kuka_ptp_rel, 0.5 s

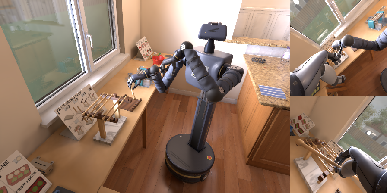R joints 19 12 -5 132 -20 -95 26, 529 -306 361, 41 -21 -89, 77 -45 46, 7, tips 15 35 124, 24 57 126, 6 58 125, -10 43 56, -22 42 51. L joints 90 12 -52 108 85 -93 25, 393 -70 533, 0 0 -100, -36 93 0, 45, tips 15 -17 124, 24 -77 125, 6 -77 125, -10 -40 66, -21 -39 59. Torso joints 809. Base. Camera 1200 636 1059, -54 -63 -56, -76 65 0

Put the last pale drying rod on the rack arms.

R: PTP_REL {A1 11.95, A2 -6.31, A3 -14.30, A4 -28.24, A5 -22.47, A6 -1.29, A7 25.41}
R: GRIP(0.0)
L: PTP_REL {A1 0.08, A2 0.09, A3 0.15, A4 0.00, A5 0.15, A6 -0.08, A7 -0.03}
L: GRIP(45.5)
SET_torso({t1 -1.1})
